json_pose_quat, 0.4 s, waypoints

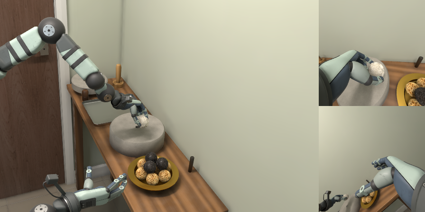R 515 -218 290, 32 95 5, 95 -31 -3, 81, tips 13 -10 103, 18 89 104, 3 90 105, -11 90 102. L 653 226 165, 49 -31 -81, -55 -83 -1, 29, tips 12 -10 105, 13 -65 106, 5 -37 56, -9 -35 50. Base. Camera 520 -959 974, 14 84 -52, 99 -10 9
{"right": {"position": [0.515, -0.218, 0.290], "rotation": [0.433, -0.566, -0.394, -0.580], "gripper": 0.081, "thumb": [0.013, -0.010, 0.103], "index": [0.018, 0.089, 0.104], "middle": [0.003, 0.090, 0.105], "ring": [-0.011, 0.090, 0.102]}, "left": {"position": [0.653, 0.226, 0.165], "rotation": [0.083, 0.911, -0.277, 0.295], "gripper": 0.029, "thumb": [0.012, -0.010, 0.105], "index": [0.013, -0.065, 0.106], "middle": [0.005, -0.037, 0.056], "ring": [-0.009, -0.035, 0.050]}, "base": [0.000, 0.000, 0.000]}

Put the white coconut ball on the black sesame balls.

{"right": {"rotation": [0.432, -0.566, -0.395, -0.581]}, "left": {"position": [0.681, 0.108, 0.163], "rotation": [0.100, 0.896, -0.319, 0.291], "gripper": 0.014, "thumb": [0.013, -0.016, 0.104], "index": [0.013, -0.060, 0.105], "middle": [0.005, -0.037, 0.057]}}
